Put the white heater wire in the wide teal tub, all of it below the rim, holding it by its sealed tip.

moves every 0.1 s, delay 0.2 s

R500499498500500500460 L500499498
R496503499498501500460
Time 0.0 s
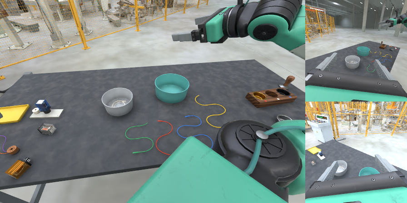C542 R526531371437529572569479570110e639549294 L399559316565507576575513435110e379622213

R489510501494503500460
R482516503489506501460
R476522503486508501460
R474524503486510500500
R474524504486511500500e475494561
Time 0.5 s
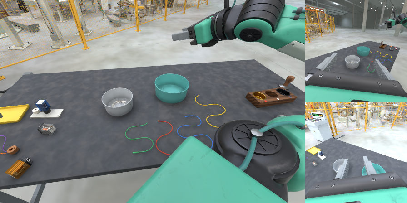C542 R519538373442540571575491566024e636542306 L398559316565507576575512435110e379622213

R474524504486511501500e467507568
R474524504487511501500e459522573
R475523504488511500500e450535574
R478521504489511500500
R480521503490512500500e437556561
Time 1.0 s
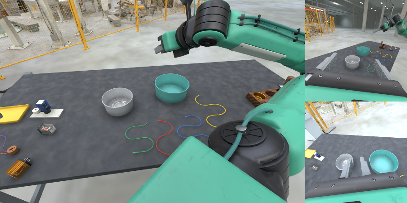C542 R504552376457558569587507549024e616549342 L399559316565507576575512435110e379622213

R478521503490513500500e434545549
R474522503490513500500e435533538
R473523503490514499500e442520529 L500499498
R474523502491515499500e451509522
R474523502492516499500e455500517
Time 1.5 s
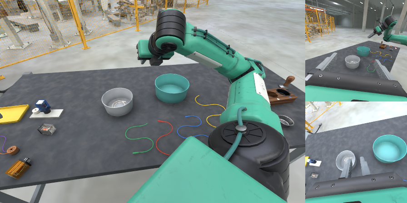C542 R491566378473572564596514524024e584570366 L399559316565507576575512435110e379622212

R475523503492516499500e460496513
R476523504493516499500e468490511
R476523504494516499500e467484509
R475522504494517498500e468482509
R474522503495517498500e464483507
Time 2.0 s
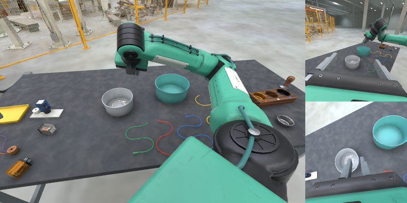C542 R477579381495581558599513490024e563566374 L399559316565507575575512434110e379622213

R474523503496517498500e465487506
R475523503496516498500e464489504
R475523503497517498500e460491503
R474522503498517497500e459491500 Le501499502
R474522503499517497500e458490498
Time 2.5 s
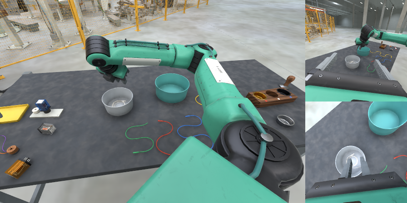C542 R462592383517585549590506457024e543558377 L399558316565507575575512434110e379621213

R476521503499517497500e458490496
R479518502500514497500e464489495
R482515502501512497500e467492494
R486511501501509498500e473491494
R490508500501506499500e480492495
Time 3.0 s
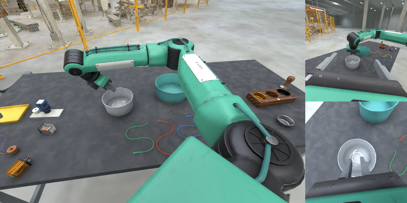C542 R450604385537584541574500432024e522553375 L399558316565507576575512435110e380622213

R496503500500503500500e489495497
R499500500500501500500
R501499500
hold
hold
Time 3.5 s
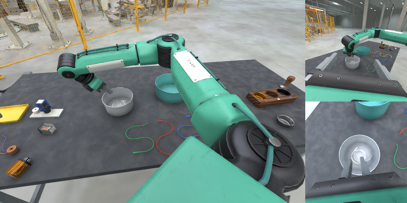C542 R447606386541583539569500428024e517550373 L399558316565507575575513434110e380622213

hold
R501498498
hold
R501498499
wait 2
R506508504500501500500e501498500
R512518509500502500500e505496501
